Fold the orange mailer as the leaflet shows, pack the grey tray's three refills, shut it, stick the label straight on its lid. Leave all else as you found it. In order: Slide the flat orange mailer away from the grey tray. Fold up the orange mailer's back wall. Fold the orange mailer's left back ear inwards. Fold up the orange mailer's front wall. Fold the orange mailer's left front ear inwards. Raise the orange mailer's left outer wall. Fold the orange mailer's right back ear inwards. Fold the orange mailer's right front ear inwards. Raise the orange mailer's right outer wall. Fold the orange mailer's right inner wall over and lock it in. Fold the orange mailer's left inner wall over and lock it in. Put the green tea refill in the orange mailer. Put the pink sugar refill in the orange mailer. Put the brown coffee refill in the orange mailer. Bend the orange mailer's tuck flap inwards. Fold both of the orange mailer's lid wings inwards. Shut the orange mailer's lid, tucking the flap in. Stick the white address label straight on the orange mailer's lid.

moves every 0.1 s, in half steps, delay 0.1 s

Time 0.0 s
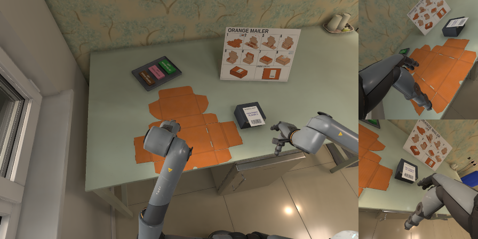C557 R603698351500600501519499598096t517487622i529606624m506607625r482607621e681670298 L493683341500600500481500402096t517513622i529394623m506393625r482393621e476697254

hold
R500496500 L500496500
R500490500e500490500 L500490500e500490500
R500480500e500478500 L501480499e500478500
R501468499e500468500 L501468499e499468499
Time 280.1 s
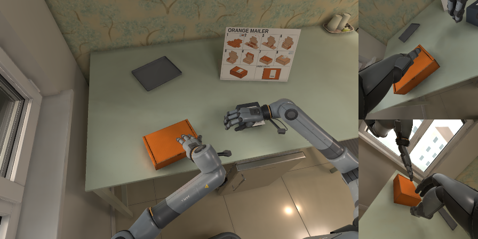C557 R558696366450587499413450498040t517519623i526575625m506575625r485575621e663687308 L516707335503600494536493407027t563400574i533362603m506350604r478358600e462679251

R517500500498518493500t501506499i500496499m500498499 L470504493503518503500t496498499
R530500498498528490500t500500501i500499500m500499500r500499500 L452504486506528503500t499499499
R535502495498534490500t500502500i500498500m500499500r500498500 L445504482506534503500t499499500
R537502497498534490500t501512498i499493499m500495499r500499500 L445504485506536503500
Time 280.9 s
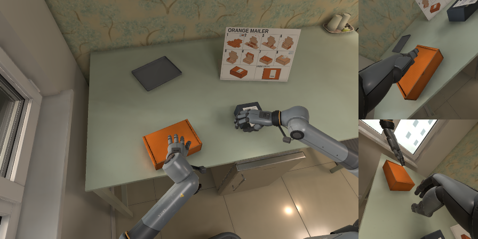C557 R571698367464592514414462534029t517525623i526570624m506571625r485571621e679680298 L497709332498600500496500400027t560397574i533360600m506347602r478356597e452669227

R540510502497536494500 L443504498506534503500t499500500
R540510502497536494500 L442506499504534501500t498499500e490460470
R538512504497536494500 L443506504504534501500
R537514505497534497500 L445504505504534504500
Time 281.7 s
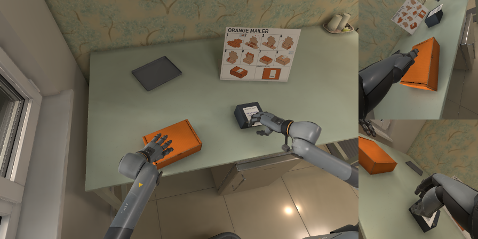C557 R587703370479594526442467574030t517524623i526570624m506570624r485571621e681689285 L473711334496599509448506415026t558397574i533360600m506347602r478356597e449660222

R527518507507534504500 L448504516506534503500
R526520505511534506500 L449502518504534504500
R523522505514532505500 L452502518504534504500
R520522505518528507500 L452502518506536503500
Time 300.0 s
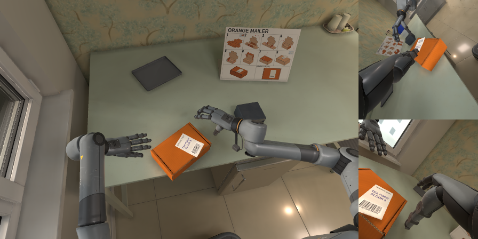C557 R530698367458584533433446552090t517493623i528597625m506602625r483601621e653684316 L445706338500598520408508462028t558397574i533357596m506347601r478356597e452663240

R493520427511510511500i499489500m500488500r501488500
R486522428510510513500t500505500i499490500m500488500r501488500
R479524432510510513500i499489500m500488500r501488500e481568445
R472528437511510511500t500502498i499491500m500488500r501488500
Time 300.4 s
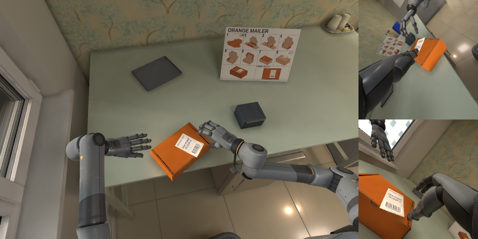C557 R527702352454577543443437552065t517503624i527582625m506586625r484586621e651700304 L445706338500598520408508462028t558397574i533357596m506347601r478356597e452663240

R470528440511508511500t500508499i500496500m500495500r500495500
R465528441511508511500t500510500i500498500m500495500r500495500
R464528442511510511500t500511500m500497500
R460528450511510511500t500502500i500496499e456538451
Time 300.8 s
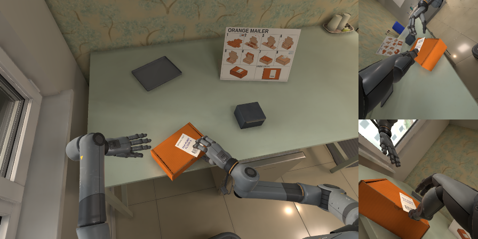C557 R520708340451569553452428550049t517512624i526578625m506578625r485578621e643712291 L445706338500598520408508462028t558397574i533357596m506347601r478356597e452663240

R454532455510508510500t499500500i500499500e454528464
R446534464t499500500i500499500
R447532471t500507499i500497499m500498499
R466518483501500501500t500502500i500501500m500499500
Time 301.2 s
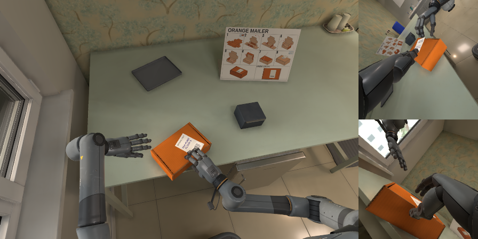C557 R510715332450565557457424549045t516515624i526575625m506577625r485578621e633717285 L445706338500598520408508462028t558397574i533357596m506347601r478356597e452663240

Rt501503500i500499500m500499500 L500500500
Rt500500501i500502500m500501500
Ri500501500
R501500501
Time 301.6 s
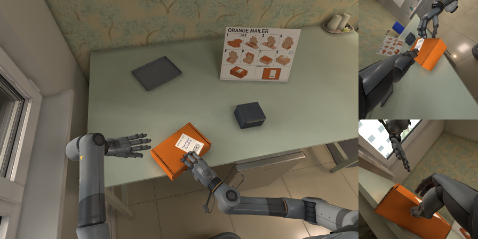C557 R508716331450564558458423549043t517517624i526576624m506577624r485578621e631717285 L445706338500598520408508462028t558397574i533357596m506347601r478356597e452663240

Rt500500499
R493502507
R486504517
R483502523
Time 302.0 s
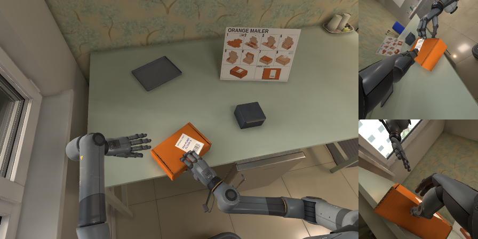C557 R507716333450564558458423548044t517517623i526576625m506577624r485578621e630717286 L445706338500598520408508462028t558397574i533357596m506347601r478356597e452663240

R482502524
R479500524
R479500524
R481500526
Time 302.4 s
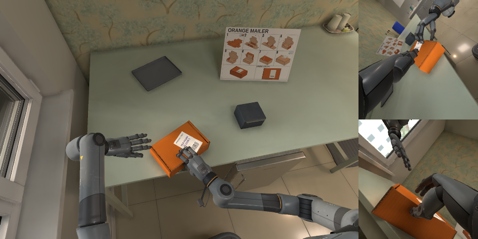C557 R503716338450564558458423549044t517516623i526576625m506577624r485578621e625716288 L445706338500598520408508462028t558397574i533357596m506347601r478356597e452663240

R479500527t500501501
R479502527e479488519
R482500521e482490519
R493500507
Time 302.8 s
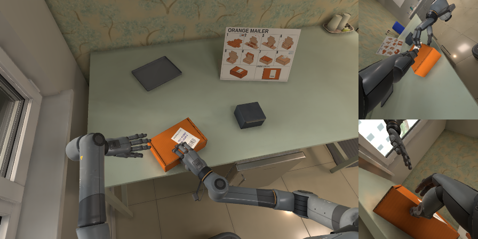C557 R498716343450564558458423549044t517517624i526576625m506577624r485578621e621714291 L445706338500598520408508462028t558397574i533357596m506347601r478356597e452663240

R504502496
R507500493
hold
hold
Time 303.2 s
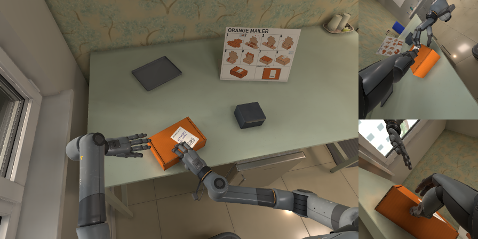C557 R499716342450564558458423549044t517517624i526576625m506577624r485578621e622715291 L445706338500598520408508462028t558397574i533357596m506347601r478356597e452663240

hold
R513502507500494500500t500504499i500498500m500498500r500497500 L530514521500496500500
R526504514499490501500t500506499i500495500m500495500r500495500 L561526540500492500500
R534504519497488503500r500495500 L580530550500492500500
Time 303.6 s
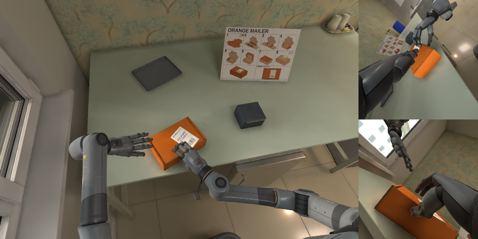C557 R501717343447564556456423547039t517520623i526575625m506575624r485575621e625714292 L451709342500598520409508459028t558397574i533357596m506347601r478356597e453665241

R536502521497488503500t500503500i500496500m500495500r500496500 L580528550500492500500
R531502519497488503500t500502500i500499500m500499500 L578530549500492500500
R528504517499488501500t500500501i500499500m500499500 L573534546500492500500
R528502517499488501500t500503500i500498500m500499500 L571538542501492499500e516518524
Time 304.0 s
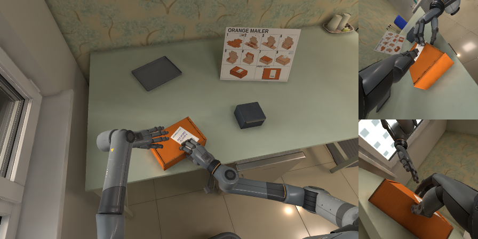C557 R508717347442564550453423544032t517523623i526571625m506572624r485571621e634713294 L467716352498598519412507454028t558397574i533357596m506347601r478356597e457670247

R528502517499490501500t500508498i500495499m500497499 L568544536503492500500
R520502511499494501500t499500500i500500501m500499500 L543540522501494501500
Rt500497500i500501500 L516534507
Rm500501501 L499522499
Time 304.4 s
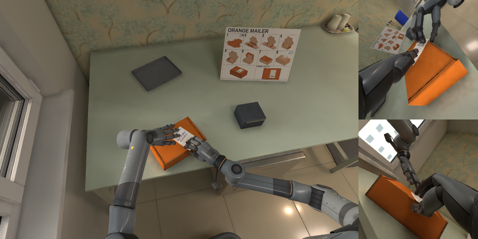C557 R512717350439564546452423543028t517525623i526570625m506570624r485571621e639712295 L477724358497598519414507450028t558397574i533357596m506347601r478356597e459673251

R496500499i500501500 L497516497
R496496501 L497512497
R497492506 L500510500
R497490506
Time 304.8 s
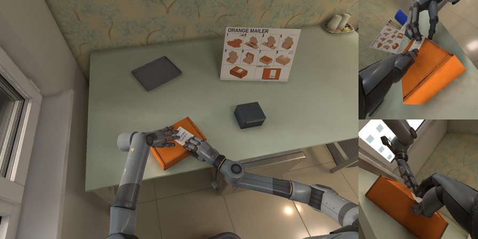C557 R511717350439564546452423543032t517523623i526571625m506571625r485571621e638711295 L476727357498598520414508450029t558397574i533356595m506347600r478356597e460675250

R499490504 Lm500501502
R499488501 L500504500
R500488500 Li500501502
R501488501 Li500502502
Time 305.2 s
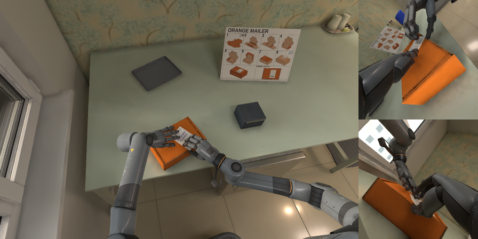C557 R511714350439564546452423542032t517522623i526571625m506571625r485571621e638710297 L476727357498598520414509450029t558397574i533356595m506346601r478356597e460675250

R501490501 Li500502502
hold
hold
L500504500i500502502
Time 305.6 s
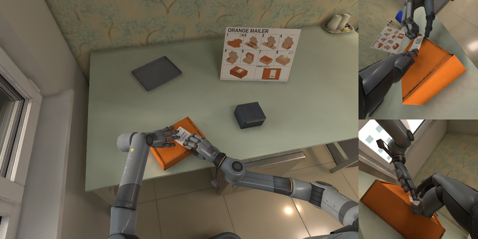C557 R511713350439564546452423543032t517522623i526571625m506571625r485571621e638710298 L476727357498598521414509450028t558397574i533357596m506347601r478356597e460675250

Lm500502502
hold
R500496503e502490510
R500492503e502490513 Li500502503
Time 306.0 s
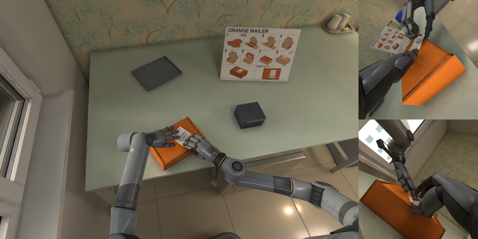C557 R511713350439564546452423543032t517522623i526571625m506571625r485571621e638709298 L477727357498598521414509450028t558397574i533357596m506347601r478356597e460675250

R499490504e502492510
R499494504e499496507
R497494506e497496506
R494496509e494498506 Li500501501
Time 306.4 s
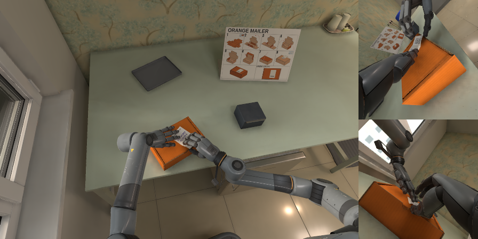C557 R511711351439564546452423543034t517521624i526571625m506571625r485571621e638708300 L477727357499598521414509450028t558397574i533357596m506347601r478356597e460675250

R493498513t499503500e492498506
R492500517t499505500e492498506
R496502521t499506500e496498504 Li500502502
R505502524500500500500t499507500e500498503
